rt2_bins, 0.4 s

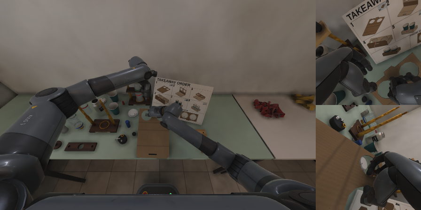R 559 26 927, 47 3 -88, 18 98 12, 15, tips 17 24 108, 26 66 110, 6 45 63, -14 42 56. L 625 69 1043, -47 0 -88, -87 13 47, 30, tips 17 -23 124, 26 -70 124, 6 -70 124, -13 -41 67. Base. Head 0 49. Camera 128 0 1528, 66 0 -75, 0 -100 0

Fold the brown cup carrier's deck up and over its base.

0 122 122 159 128 94 128 255 128 128 128 128 128 128 128 128 128 128 128 128 121 95 123 128 128 128 174 128 128 128 128 128 128 128 128 128 128 128 128 128 128 128 128 128
